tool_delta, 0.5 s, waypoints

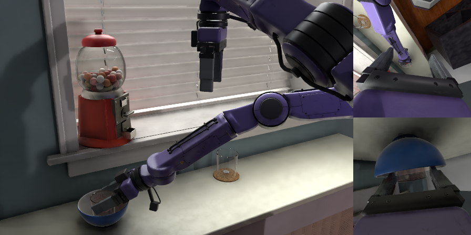R -218 549 868, -85 53 8, -10 0 -100, 88. L 80 171 768, 0 100 0, -29 0 -96, 94. Camera 1273, 0 32 95, 100 0 0

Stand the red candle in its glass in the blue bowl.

R441500438500500500500 L500500500
